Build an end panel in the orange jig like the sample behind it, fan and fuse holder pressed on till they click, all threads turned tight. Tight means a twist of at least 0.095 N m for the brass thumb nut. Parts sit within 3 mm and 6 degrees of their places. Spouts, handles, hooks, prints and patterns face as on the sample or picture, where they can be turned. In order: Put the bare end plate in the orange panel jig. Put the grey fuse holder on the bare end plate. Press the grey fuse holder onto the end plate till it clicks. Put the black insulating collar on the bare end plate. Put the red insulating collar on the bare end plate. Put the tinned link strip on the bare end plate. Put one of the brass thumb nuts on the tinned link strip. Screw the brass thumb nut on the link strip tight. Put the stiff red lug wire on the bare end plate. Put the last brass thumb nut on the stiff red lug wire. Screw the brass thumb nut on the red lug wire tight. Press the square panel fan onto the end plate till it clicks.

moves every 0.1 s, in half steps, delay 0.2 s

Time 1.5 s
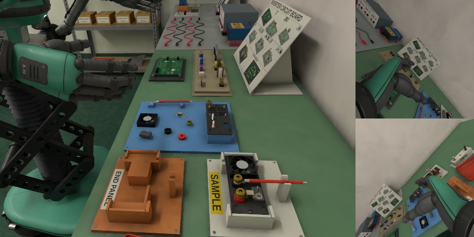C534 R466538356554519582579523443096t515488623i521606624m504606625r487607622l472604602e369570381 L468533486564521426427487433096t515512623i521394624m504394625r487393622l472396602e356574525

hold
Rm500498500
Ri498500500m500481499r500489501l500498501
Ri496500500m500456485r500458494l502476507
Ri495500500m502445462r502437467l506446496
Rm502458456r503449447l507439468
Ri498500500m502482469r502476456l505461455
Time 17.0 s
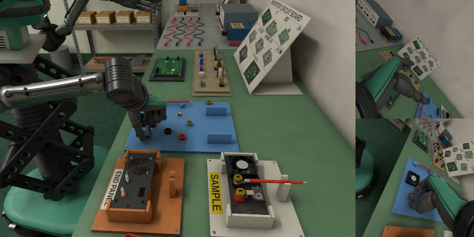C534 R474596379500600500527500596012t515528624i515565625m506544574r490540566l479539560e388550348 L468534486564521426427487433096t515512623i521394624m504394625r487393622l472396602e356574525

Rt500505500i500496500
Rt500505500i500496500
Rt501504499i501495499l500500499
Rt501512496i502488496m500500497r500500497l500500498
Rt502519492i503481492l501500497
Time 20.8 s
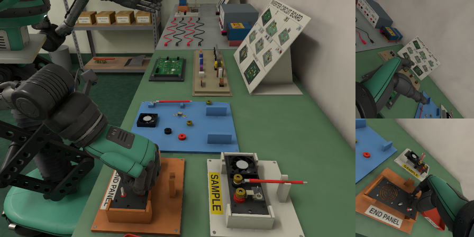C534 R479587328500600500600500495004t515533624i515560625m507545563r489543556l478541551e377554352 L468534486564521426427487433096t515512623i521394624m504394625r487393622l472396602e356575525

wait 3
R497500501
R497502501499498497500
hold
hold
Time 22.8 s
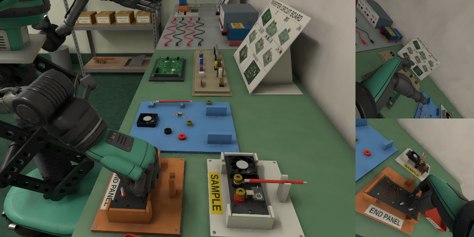C534 R479589328501600500600499496004t515534624i515560625m507545563r489543556l478541551e377554353 L468533487564521426427487433096t515512623i521394624m504394625r487393622l472396602e356574525

R494516500500500487500
R489516500498500476500
R490518498498500476500
R496518499500500494500
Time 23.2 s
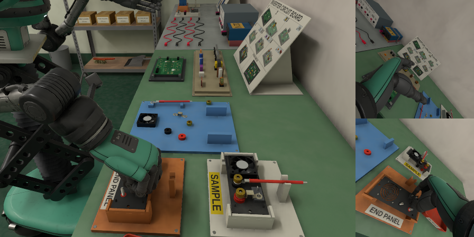C534 R479589328501600500600499496004t514534624i515561625m507545563r489543556l478541551e375555354 L468534487564521426427487433096t515512623i521394624m504394625r487393622l472396602e356575525

R501520498501500513500
R503518499503500516500
R501518498
hold
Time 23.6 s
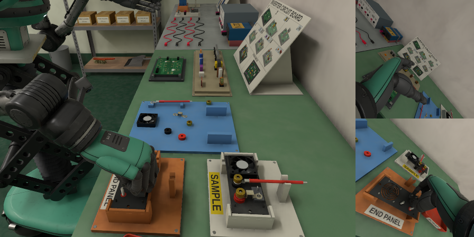C534 R479589328503600499600497496004t515535624i515562625m507545563r489543556l478541551e376555354 L468534487564521426427487433096t515512623i521394624m504394625r487393622l472396602e356575525

hold
R500510500499500502500
R503502499
R503500499
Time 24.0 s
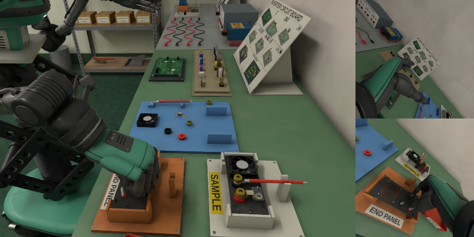C534 R479589328502600500600498496004t515535624i515561625m507545563r489543556l478541551e376555353 L468533487564521426427487433096t515512623i521394624m504394625r487393622l472396602e356575525

hold
R498500499
hold
R500500500
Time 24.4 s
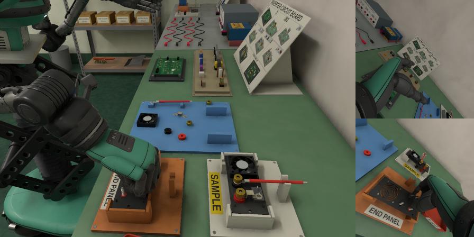C534 R479589328501600500600499496004t515534624i515561625m507545563r489543556l478541551e376555353 L468534486564521426427487433096t515512623i521394624m504394625r487393622l472396602e356575525

hold
Rt502516495i503485495
Rt501505499i501495499
Rt500499500i500501500
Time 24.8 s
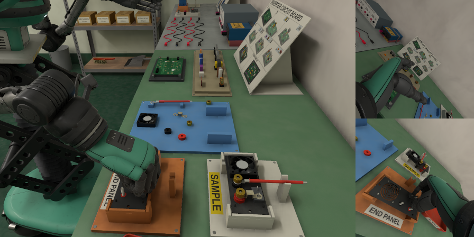C534 R479589328501600500600499496004t515534624i515561625m507545563r489543556l478541551e376555353 L468533486564521426427487433096t515512623i521394624m504394625r487393622l472396602e356575525

Rt500499500
Rt500498500i500502500
Rt500498500i500502500
hold
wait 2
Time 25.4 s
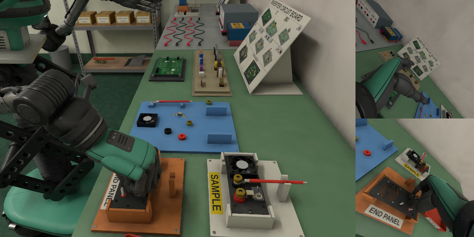C534 R479589328501600500600499496009t514531624i515565625m507545563r489543556l478541551e376555353 L468534486564521426427487433096t515512623i521394624m504394625r487393622l472396602e356575525

R500494500
R501488498
R499482497t500498500m500499503r500499502l500500502
R499482497m500499506r501497503l500499504
R499488497m500497506r500499505l500499503
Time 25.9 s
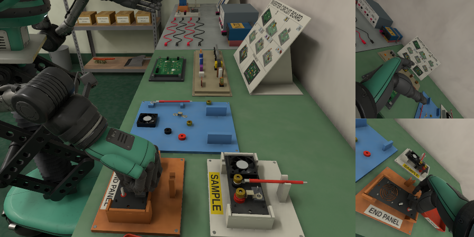C534 R479587327501600500600499496010t514530624i515565625m507545563r490543556l478542552e376554353 L468534486564521426427487433096t515512623i521394624m504394625r487393622l472396602e356575525

R500494500t501499500m500500506r500499503l501498505
Rm499500505r500501504
Rr500499505
R500500500l500500502
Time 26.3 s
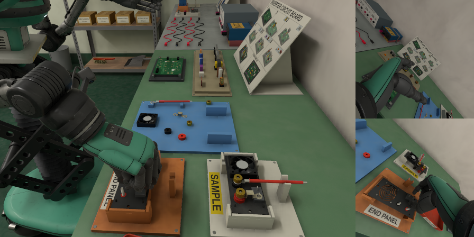C534 R479585327501600500600499496011t515528624i515565625m507543571r490541561l478539557e376554352 L468534486564521426427487433096t515512623i521394624m504394625r487393622l472396602e356575525

Rm500501502r500499503
Rl501500501
Rl501500501
Rt500503500i500497500
Rt500505500i500495500
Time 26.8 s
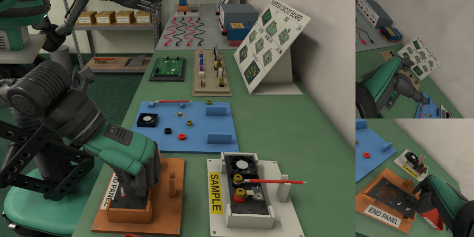C534 R479585327501600500600499496011t515528624i516565625m506544574r490540566l479539559e376554352 L468534486564521426427487433096t515512623i521394624m504394625r487393622l472396602e356575525

Ri500495500
Rt500504500i500495500
Rt500504500i501495500
Rt500504500i501495500
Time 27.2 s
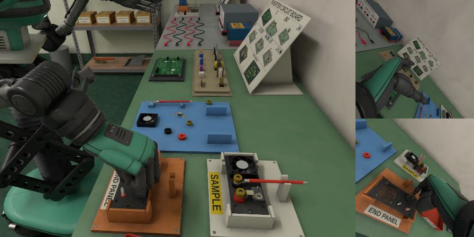C534 R479585327501600500600499496005t515533624i516560626m506544574r490540566l479539560e376554352 L468534486564521426427487433096t515512623i521394624m504394625r487393622l472396602e356575525

Rt500504500i501494500
Rt499504500i500495500
Rt499504500i500495499
Rt500504500i500497499
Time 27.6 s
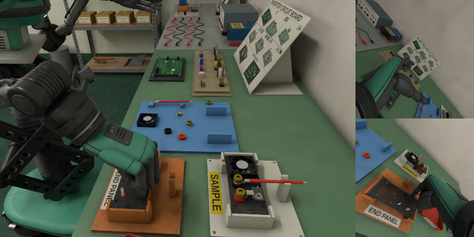C534 R479585327501600500600499496000t515537624i517554626m506544574r490540566l479539560e376554352 L468534486564521426427487433096t515512623i521394624m504394625r487393622l472396602e356575525

R500500500
R500504500500502500500t501504498i501494498m500500499l500500499
R500510500502504501500t501504498m500500497r500500497l500500497
R500514500
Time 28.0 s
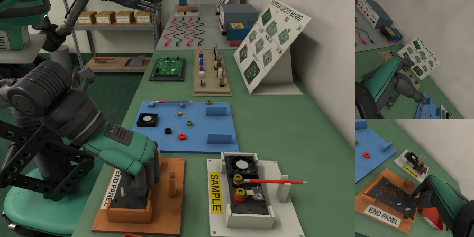C534 R479586327501600500600499496000t515540625i516552626m506544574r490540566l479539560e376554352 L468534486564521426427487433096t515512623i521394624m504394625r487393622l472396602e356575525

R498516499t500506498i501494498m500500497r500500497
R496522499i501494498m500500497r500501498l500501498
R494526498t500507498i501493498m500500497r500501498
R494530498t501508497i502492497m500500497r500501498l500501498
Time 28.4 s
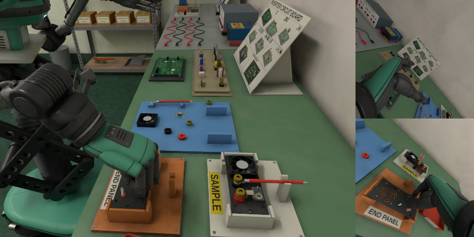C534 R479587328502600500600498494000t515541624i517549625m506544570r490540562l478539556e376554353 L468533487564521426427487433096t515512623i521394624m504394625r487393622l472396602e356574525

R494532498t501508498m500500497r500501498l501501498
R496536499t501509498i502490496r500501498
R498540499i501489496r500501498
R496542499m500500499l500500499
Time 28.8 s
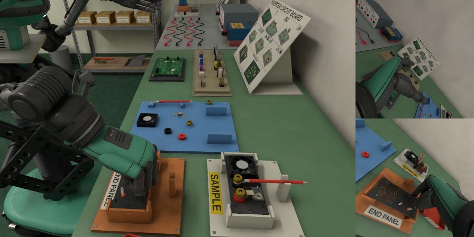C534 R479587327502600500600498494000t516542623i518549625m506544567r490542560l479541554e376555353 L468533487564520426427487433096t515512623i521394624m504394625r487393622l472396602e356574525

R492542499t500509497i501489496
R492544499
R496544499500500504500
hold
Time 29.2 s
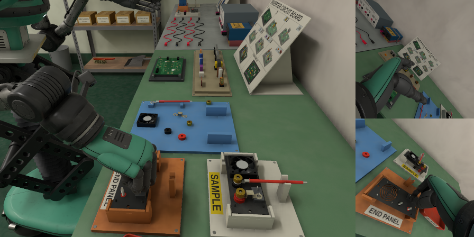C534 R479587327503600500600497494000t515543623i517551626m506544566r490542559l479541553e376555353 L468534487564520426427487433096t515512623i521394624m504394625r487393622l472396602e356574525

hold
hold
R499530497
R499518497t501504499i501493497m500500502r500499501l501499501
R501510498t500496500i499503499m500499505r500498503l500500503
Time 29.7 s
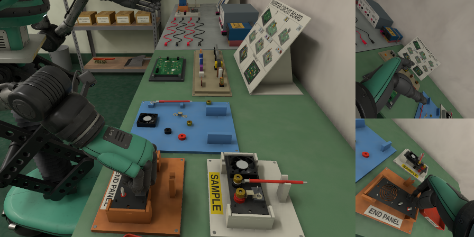C534 R479587327502600500600498494000t515543623i518551626m506544566r490542559l479541553e376555353 L468534487564520426427487433096t515512623i521394624m504394625r487393622l472396602e356575525

R501502498t500490501i498514501m500500506r500499503l500499505
R500500500t499489501i497516501m500500506l500499504
R501498498i498513501m500500504r500500502l500498503
R500496500t500497500i499504499m500500502r500500502l500500502
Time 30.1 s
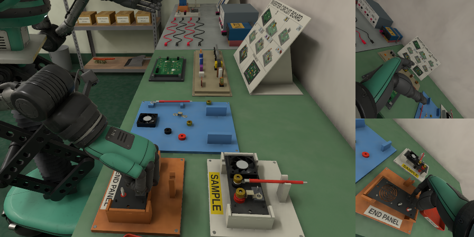C534 R479587327500600500600500494002t515535624i516560626m506544572r490541562l478540558e377554353 L468534486564521426427487433096t515512623i521394624m504394625r487393622l472396602e356575525

Ri500499499m500500501l500500501
R500492500r500500502
R500486500r500500502
R500478500i500499500
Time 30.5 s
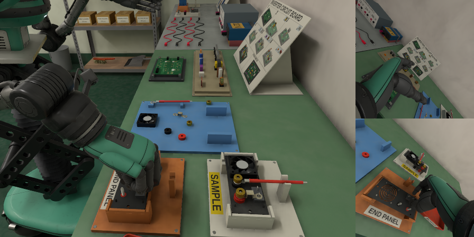C534 R479586327500600500600500494007t515532624i515563625m506544574r490541564l478539559e377554353 L468533486564521426427487433096t515512623i521394624m504394625r487393622l472396602e356575525

R500478500
R500484500
hold
hold
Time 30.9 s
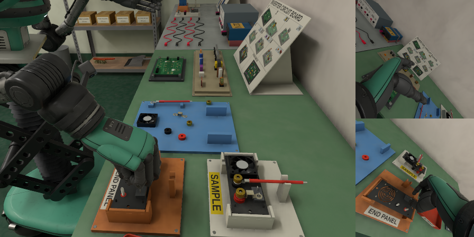C534 R479582327500600500600500494006t515532624i515562625m506544574r490541565l478539559e377553352 L468533486564521426427487433096t515512623i521394624m504394625r487393622l472396602e356575525

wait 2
R500494500
R500488500
R500484500
R500486500
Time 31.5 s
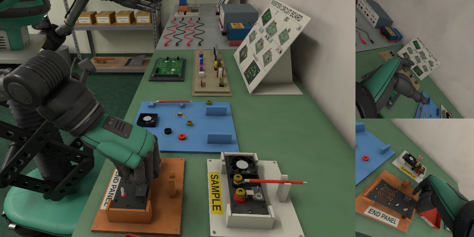C534 R479581327500600500600500494006t515532624i515562625m506544574r490541565l478539559e377553351 L468534486564521426427487433096t515512623i521394624m504394625r487393622l472396602e356575525

hold
hold
hold
Rt500499500i500502501
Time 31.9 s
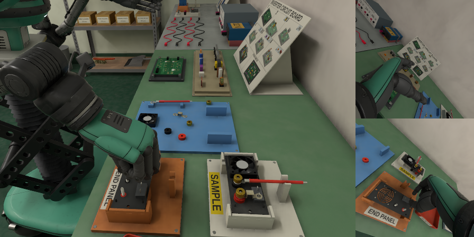C534 R479579327500600500600500494006t515532624i515562625m506544574r490541565l478539559e377553351 L468534486564521426427487433096t515512623i521394624m504394625r487393622l472396602e356575525

Rt500490502i499513503
Rt500474502i499528502
Rt500463500i500536499
Rt500466497i501530496
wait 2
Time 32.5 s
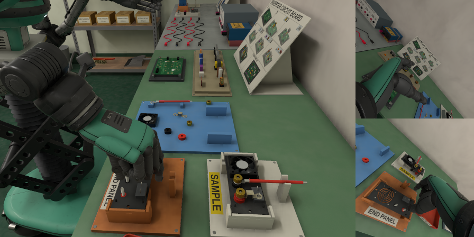C534 R479579327500600500600500494053t515502626i515595627m506544574r490541565l478539559e377553351 L468534486564521426427487433096t515512623i521394624m504394625r487393622l472396602e356575525

hold
hold
R500498511t500505501i499495501
R504500525t500511501i499489501
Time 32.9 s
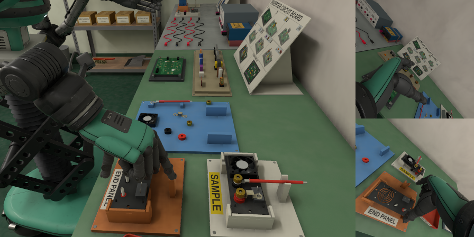C534 R479579327500600500600500494072t515488623i516605624m506544574r490541565l478539559e377553351 L468534486564521426427487433096t515512623i521394624m504394625r487393622l472396602e356575525

R506500547500498500500t500513501i500488501
R509500567500496500500t500511499i500487495
R513500590500494500500t500510493i500487488
R515502604t500512486i501487483
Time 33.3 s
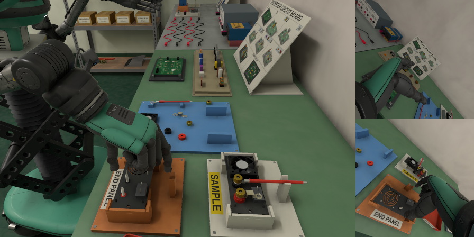C534 R480579336500600500600500495051t515501624i515591625m506544574r490541565l478539559e377554352 L468534486564521426427487433096t515512623i521394624m504394625r487393622l472396602e356575525

R514502610500496500500t500511484i501490487
R514502612500494500500t501509489i502490494
R514502610500494500500t501511494i501490499
R515506608502494501500t501510498i500495500
